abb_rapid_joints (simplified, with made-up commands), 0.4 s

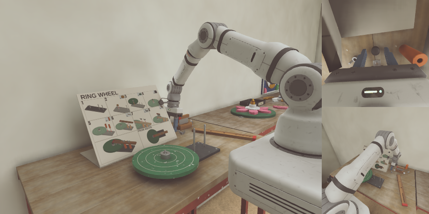R joints 8 60 74 11 48 -110, 709 -59 23, -1 14 -99, 100 8 0, 48. Torso joints 534. Base. Camera -136 612 370, 80 -57 -20, -59 -81 -3
MoveAbsJ [7.9,59.8,74.0,10.7,48.4,-110.0], v10, fine, tool0;
g_MoveTo 47.7;
Set_torso [534.4];
Set_base [0.0,0.0,0.0];

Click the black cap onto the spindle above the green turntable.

MoveAbsJ [7.9,60.3,73.9,10.8,48.0,-110.1], v20, fine, tool0;
g_MoveTo 7.7;
